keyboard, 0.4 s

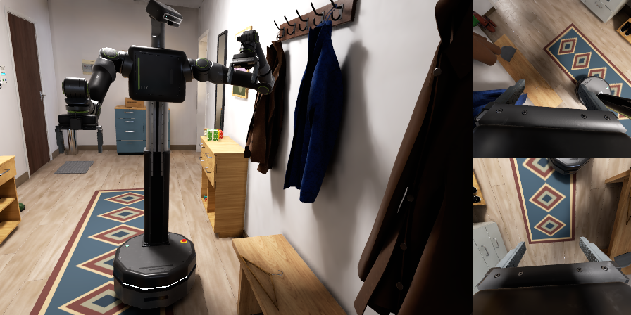R -528 256 952, 0 100 0, 96 1 27, 110. L 18 -12 1280, -15 89 -44, -86 10 50, 110. Camera 910, 1 26 97, 100 -6 0

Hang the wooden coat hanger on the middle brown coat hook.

R> d1 L> a27 f2 s11 k3 e2
